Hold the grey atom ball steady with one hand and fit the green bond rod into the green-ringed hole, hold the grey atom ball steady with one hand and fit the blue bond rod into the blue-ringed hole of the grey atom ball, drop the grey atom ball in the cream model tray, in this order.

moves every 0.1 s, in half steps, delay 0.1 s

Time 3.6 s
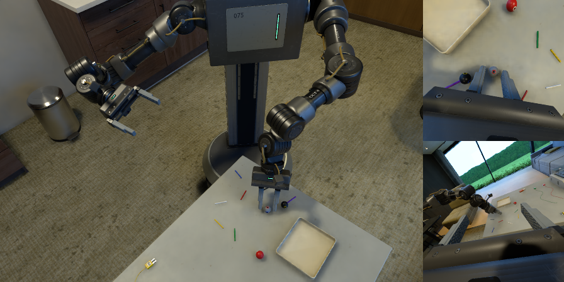C548 R443646410584512448446523419110e385672499 L529714371490587452402500519034e587638435

L500508496
hold
L500502500
L500502500500502500500
hold
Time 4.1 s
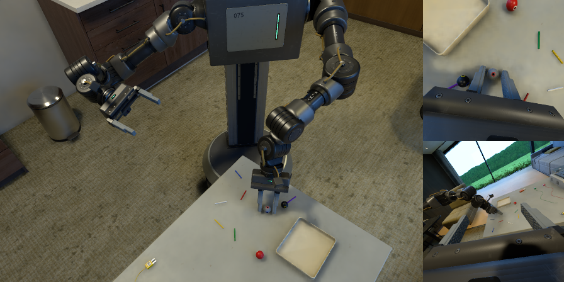C548 R443646410584512448446523419110e385672499 L529715370490587452402500519034e585639436

hold
L502502499500500500466
hold
hold
hold
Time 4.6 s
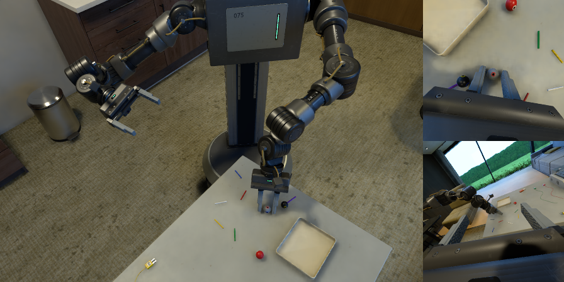C548 R443646410584512448446523419110e385672499 L529715370490587452402500520028e585639436

hold
L500502500
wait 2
R509508492504504502460 L500492500502498503500
R519518481506508506460 L498482501503494510500
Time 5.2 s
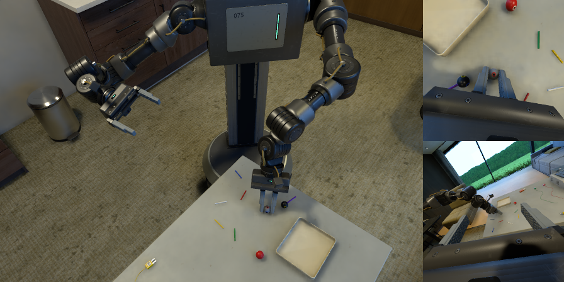C548 R443646410584512447446523419110e385672499 L529715370490587452402500520022e586639436

R536530467512512512460 L498468501506490517500
R548540455518516515460 L498462501508488525500
R555548448522520517460 L503464501510486529500
R557552447521522520460 L504474500511486531500
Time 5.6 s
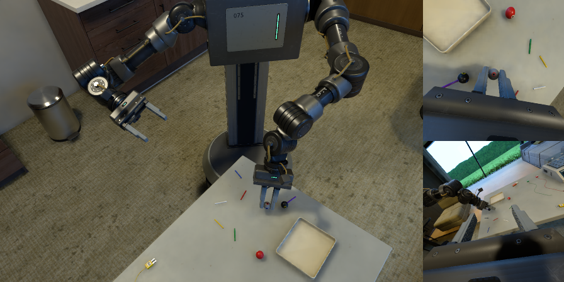C548 R451653402577524442437526427067e386671494 L529709370481588455402485512022e590637435

R558552444521524520468 L504482500511486531500
R558552444523524519500 L504488500511486531500
R559552446523524519500 L504488500510486532500
R559552446521524520500e542466414 L504488500511484533500
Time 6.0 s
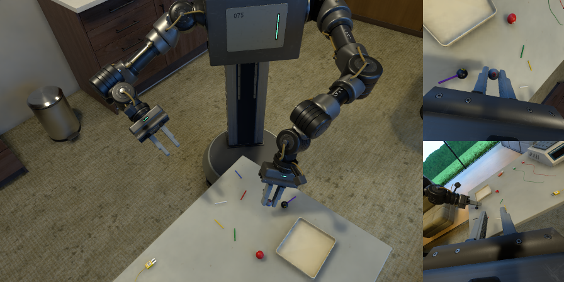C548 R463664391563544436423527443028e392670479 L529705370467585460407464500022e599639435

R557552447521524520500e541456417 L506488499512484532500
R555552448521524520500e549450415 L506486499511486531500
R555554448524522521500e559444411 L504486500511486531500
R555552448524522521500e564436413 L503488498510484532500
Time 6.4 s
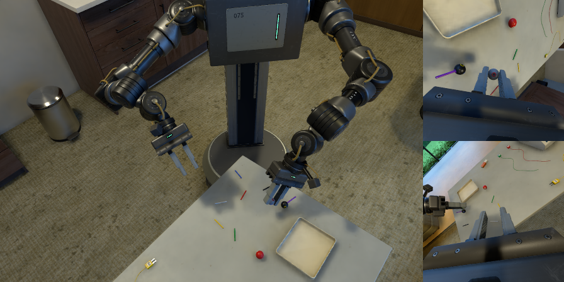C548 R475675379545561435411524461028e402663462 L531702370452580462418444486022e608644437

R556550450523524519500e575432415 L506488499510484532500
R556550450521524520500e584428419 L508486498510486532500
R556550450522524522500e598426423 L508486498511486531500
R555550448522524522500e616430428 L506486499511484531500
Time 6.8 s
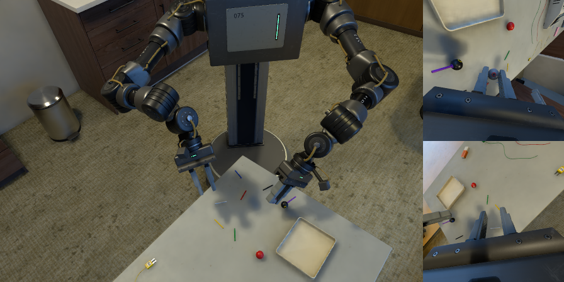C548 R486686369526576441404516479028e417649444 L532700369440570462435429473022e615650439

R555550451521522520500e632448440 L505484497510484532500
R552550455520522518500 L506486499511486533500
R546550461518518515500 L505486497512486532500
R542548465514514512500 L505484497511486531500
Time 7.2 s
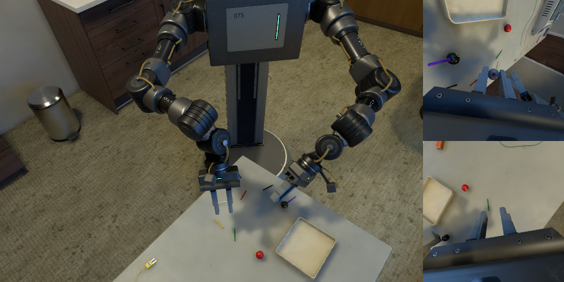C548 R497697358507587451400505496028e442639431 L533697369429559461456420460022e621657443

R530538475510510508500 L505484497510486529500
R520526486505506504500 L506486499509486527500
L506490499506488522500
R503504498 L502492499504492514500
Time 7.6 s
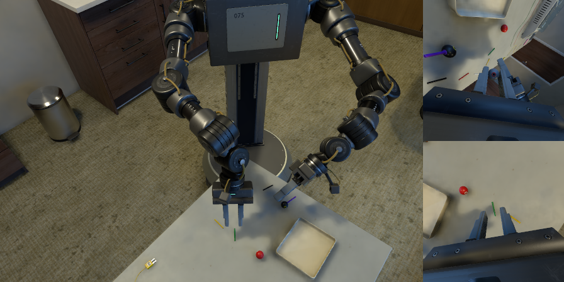C548 R503704354499590456400500502028e461638428 L535694368423547457477416450022e625664447

L500496500
R500500500 L500498500501500502500
hold
L500500500
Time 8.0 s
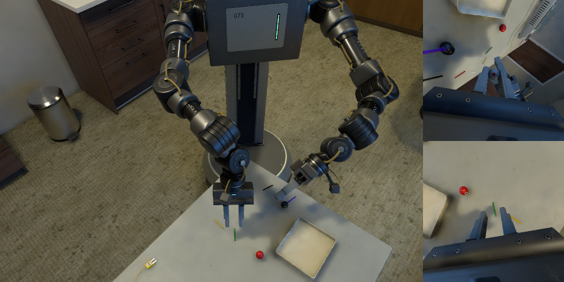C548 R503704353499590456400500502028e462638428 L535693368422544456481416449022e626666448

hold
R500506500500500500488
R500514500
R501526502
R501538502
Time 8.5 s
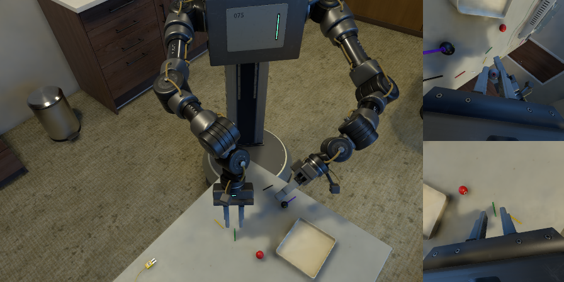C548 R503705353499590456400500502028e462639428 L535693368422544456481416449022e626666448

R501542502
R501538502
R500528500
R500518500
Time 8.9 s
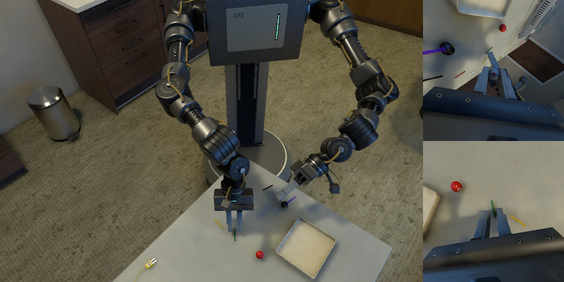C548 R503713353499590456400500502016e463643429 L535693368422544456481416449022e625666448

R500506500
hold
hold
R500504500500498500484
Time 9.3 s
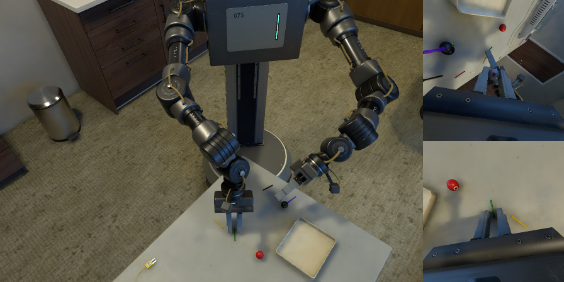C548 R503715353499590456400500502016e463645429 L535693368422544456481416449022e625666448

hold
R503504501500500500500
R503504501
hold
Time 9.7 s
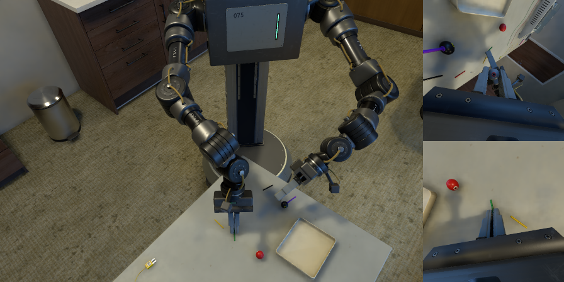C548 R503715354499590456400500501003e463645429 L535693368422544456481416449022e625666448

hold
hold
R500488500504500495500
R504472502507502489500
R508450505509502480500
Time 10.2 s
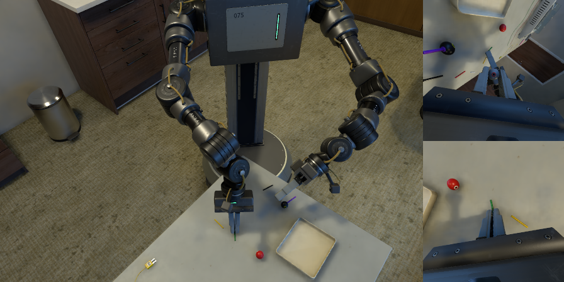C548 R503715354500590457400501501003e463644429 L535693368422544456481416449022e626666448

R511442514513502476500
R516446523516504469500
R525456530517504466500
R528466535519504465500
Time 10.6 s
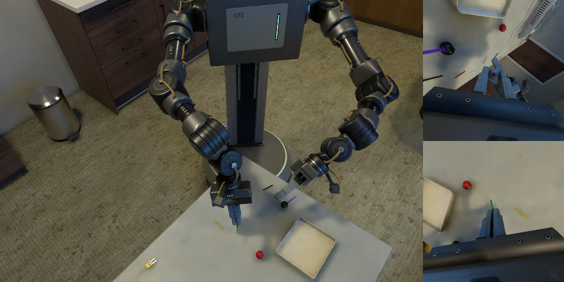C548 R506704356515592464402518504003e458640429 L535693368422544456481416449022e625666448

R529470536520502467500
R529470536520504467500e470496504
R532468537517504466500e464500505
R530468538517504466500e460504508
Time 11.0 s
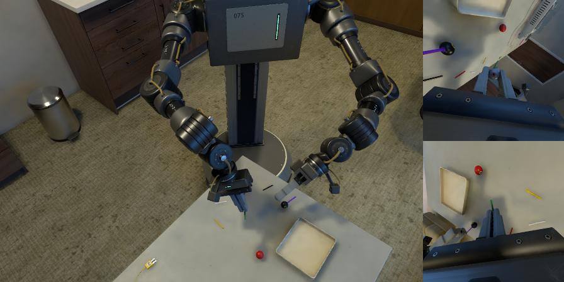C548 R512697363536590475409540511003e452640429 L535693368422544456481416449022e625666448

R530470538519502465500e463506508
R529470536519502465500e463506508
R529468536519504465500e462512511
R530468538519504465500e463518513
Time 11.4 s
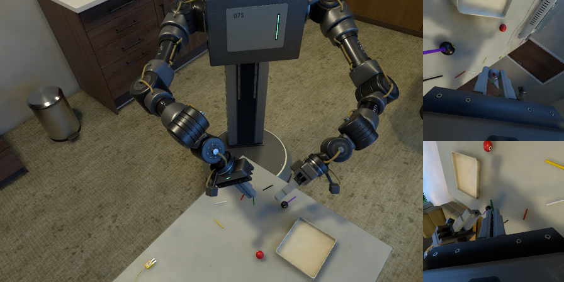C548 R518691371557581485422559519003e444640431 L535693368422544456481416449022e625666448

R528468539519504465500e468526510
R528470535517502466500
R532474530516502469500
R535488519513502476500
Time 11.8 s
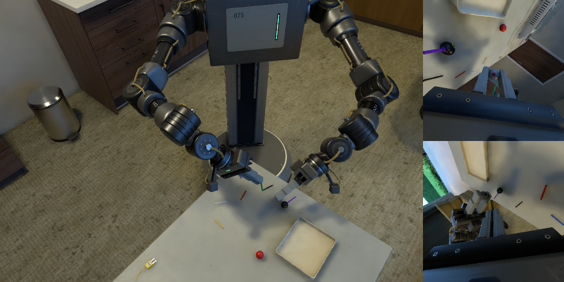C548 R524684379574566492438573530003e437646434 L535693368422544456481416449022e625666448

R539504507509502480500
R536516497506502487500
R529518490505502492500
R516514488
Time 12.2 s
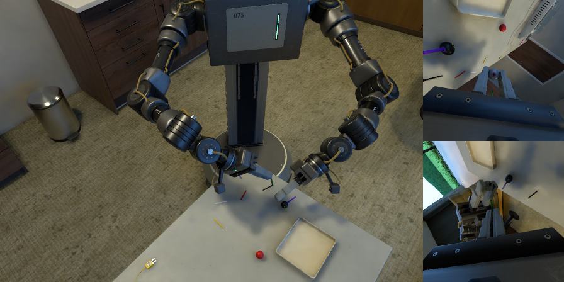C548 R532684381583555496450579536003e440652435 L535693368422544456481416449022e625666448

R508508490499500498500
R504504495
hold
hold
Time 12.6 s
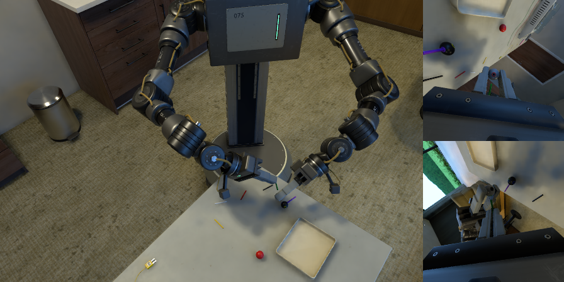C548 R534686378584554496451579537003e443652434 L535693368422544456481416449022e625666448

hold
R499500498499504503500
R497502495499508505500
R499502494498508504500
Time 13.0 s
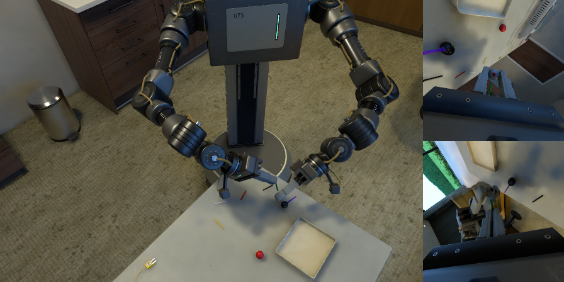C548 R534686378584555494451579537003e443653434 L535693368422544456481416449022e625666448

R500504493
R501504495
R502504492
R502504492
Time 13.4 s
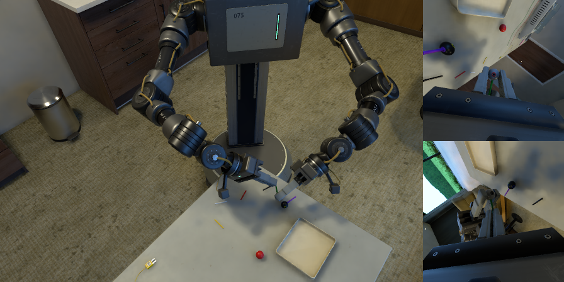C548 R534687377583555492451579538003e442653434 L535693368422544456481416449022e625666448

R501506490
R502508487
R501508486
R500508484
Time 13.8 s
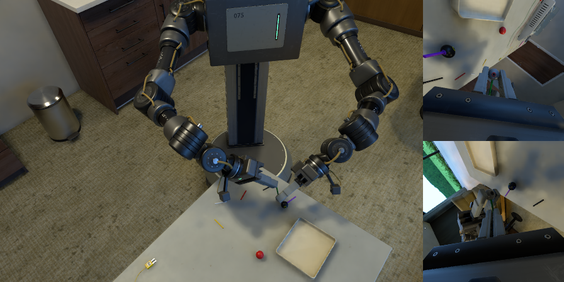C548 R534688376583555493451579538003e444652433 L535694367423545455481416448022e625666448

R501508486
R502506487 L495494510499504503500
hold
hold
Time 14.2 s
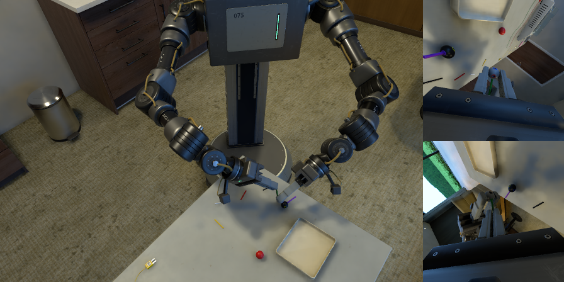C548 R534688375583555493451578538003e445652433 L536694367423544455482416449022e625666448

hold
hold
R501504490
R503506489
R503506489
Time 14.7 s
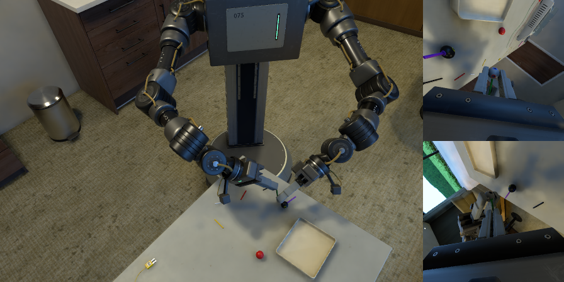C548 R534688374583555493451578538003e446651433 L536694366423544455482416449022e626667448

hold
hold
L492496510
hold
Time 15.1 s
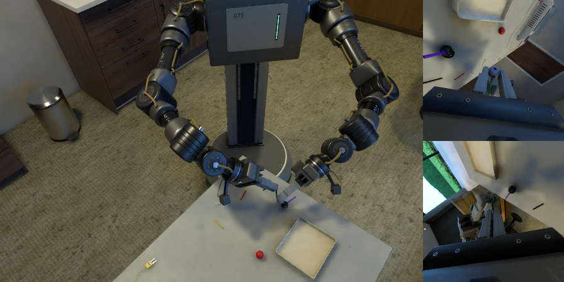C548 R534689374583556493451578538003e446651433 L536693367422544455482416449022e626667449

hold
R501498497
R501496502
R500494504
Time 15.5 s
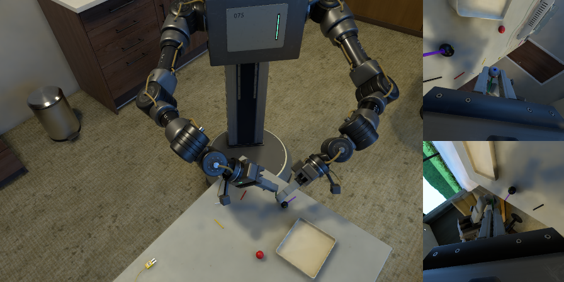C548 R534689374583556492451578539003e446651433 L535693367422544455482416449022e626667448

R500492504
hold
hold
hold
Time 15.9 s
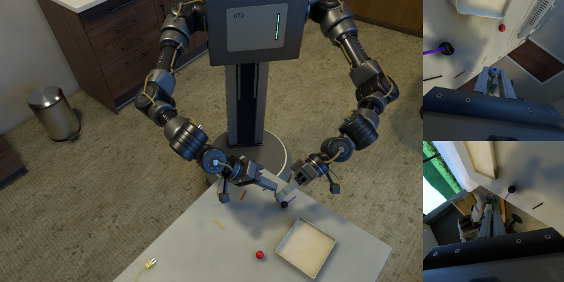C548 R534689374582556491451578538003e445652433 L535693368422544456482416449022e626667449

R499498503
R495498503
R490498506497498499500 L498500501502502499500
R484500508497492499500 L498498501502506499500
R479500512493486500500 L499496503502514496500
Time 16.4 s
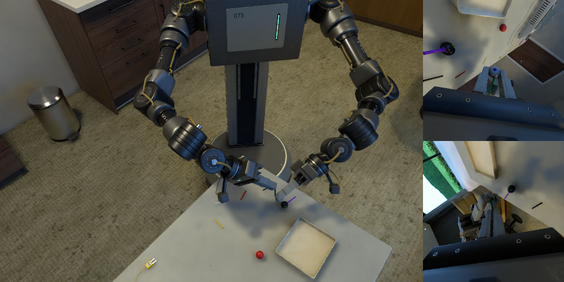C548 R533688375583555491451579537003e443653434 L535693368421544457481416449022e625666448

R476502514487480498500 L499496503504520495500
R478504518484472496500 L499496503504524495500
R482504520484468496500 L499496505506528494500
R487502517482466497500 L499496505508532493500
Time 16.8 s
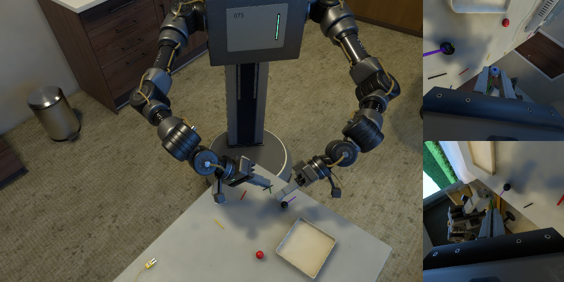C548 R529689378584554499448582524003e441651434 L534693368418547468473418450022e623660445

R490502515479466496500 L499496505508532493500
R494504513479468496500 L499496505508530493500
R497504511482468497500 L498498508508530493500
R499502510482468497500 L499496505505528492500
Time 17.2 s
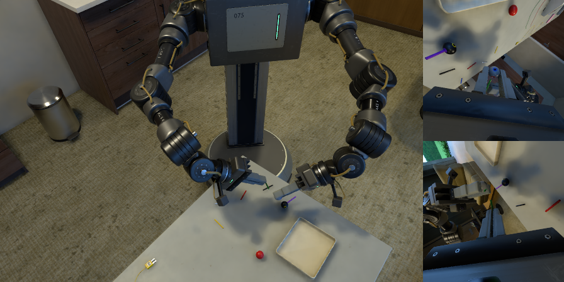C548 R527690381584552511447585499003e444645432 L534692370415552490458422453022e610646437

R498502508482470497500 L500492500503524493500
R500502507485474498500 L501490497503522493500
R500500504487480498500 L502494503504520495500
R502500503493486500500 L501498506503514498500
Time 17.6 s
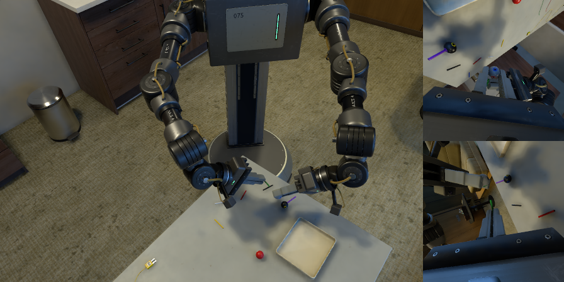C548 R526690383582552523452585477003e453638429 L534691370417556507447426460022e590637435

R501500502496492500500 L500500504502508499500
hold
hold
hold
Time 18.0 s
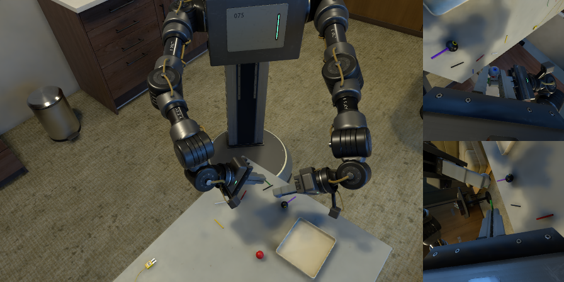C548 R526690383580553526454584470003e457635428 L534690371419557514443427463022e587638435

hold
R504500495499506498500
R507498489495512496500
R507496484493514497500
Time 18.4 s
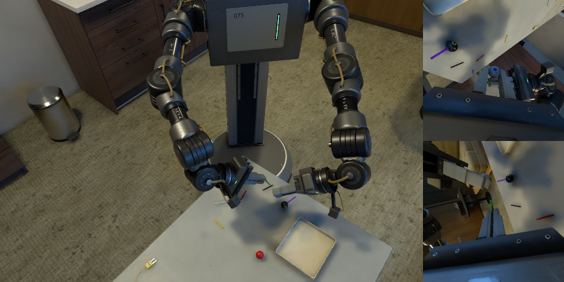C548 R527690383581553525454584471003e456636428 L534691371419557514443427463022e587638435

R508494479493514497500
R509496483
R509498488499504498500
R506500494
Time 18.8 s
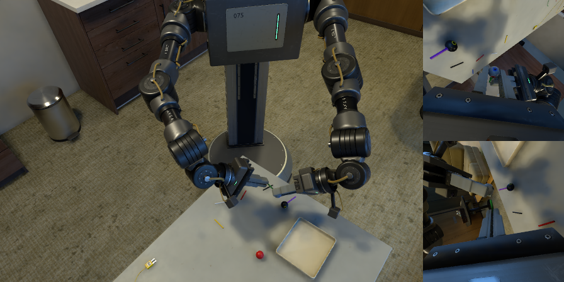C548 R528689379584552516453584472003e451640429 L534691371419557514443427463022e587638435

hold
R499500498
hold
hold
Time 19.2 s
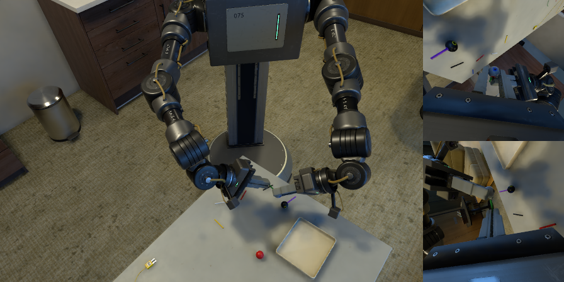C548 R529689378584552515453584472003e453639429 L534691371419557514443427463022e587638435

hold
R500500500500498500500
R500500500501496502500
R502500499503494501500
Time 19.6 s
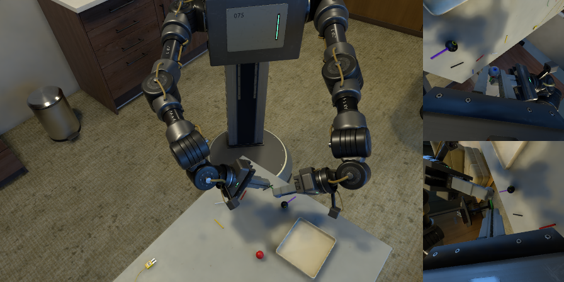C548 R529690378584552516453584472003e454639429 L534691371419557514443427463022e587638435

R503498498503494501500
R502498496501496502500
R501498495
R503500493
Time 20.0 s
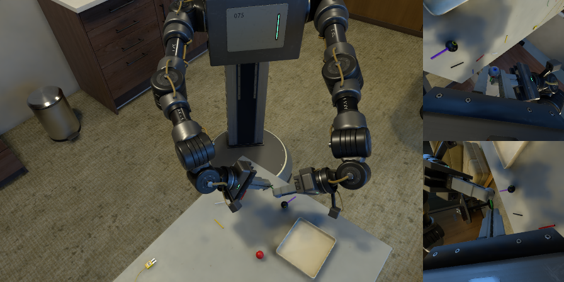C548 R529689377583552520454584471003e460636428 L534691371419557514443427463022e587638435

R505500492
R506500494
R506498494
Re517500501
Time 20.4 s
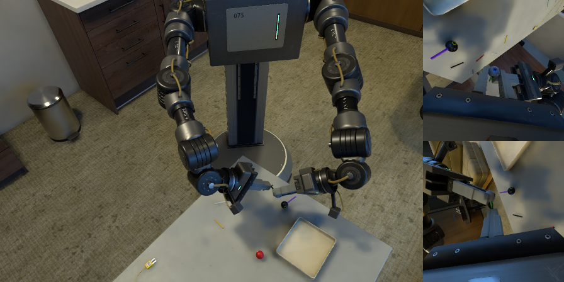C548 R530689376583552520454584471000e463635428 L534691371419557514443427463022e587638435

hold
R500500500
hold
L500500500
hold
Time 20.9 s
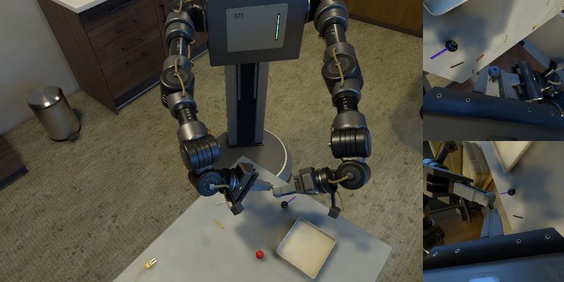C548 R530689376583553520454584471000e465635428 L534691371419557514443427463022e587638435

hold
R497498502
R495498503
hold
hold
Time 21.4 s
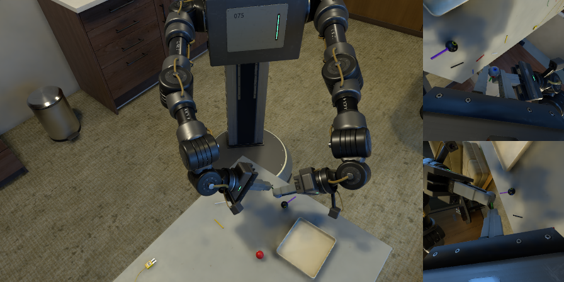C548 R530689376583553520454584471000e465635428 L534691371419557514443427463022e587638435

hold
R500498500500500500514
hold
hold
hold
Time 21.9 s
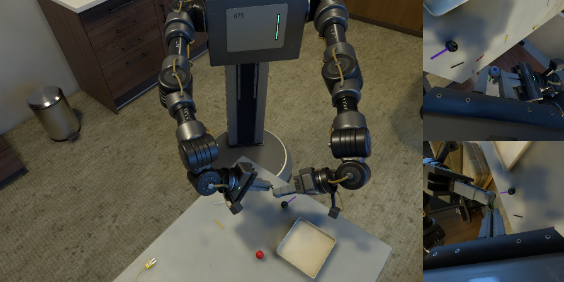C548 R530689376583552520454584471011e464635428 L534691371419557514443427463022e587638435

hold
hold
R502504503
R507506508
R510508508
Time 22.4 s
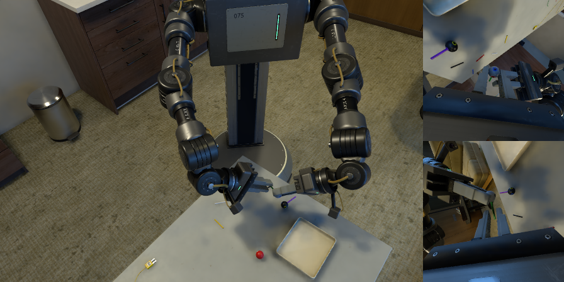C548 R530690376583553520454584471014e464635428 L534691371419557514443427463022e587638435

R510506508
hold
hold
hold
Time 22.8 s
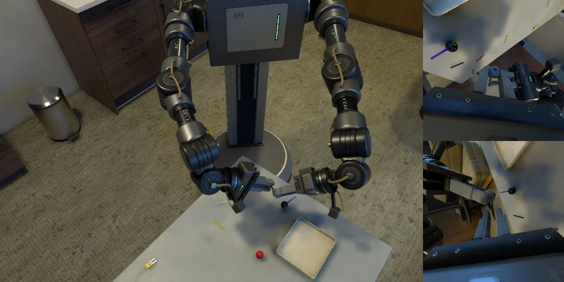C548 R531691378583552520454584471014e463637428 L534691371419557514443427463022e587638435

R500500500500500500486
hold
hold
hold
hold
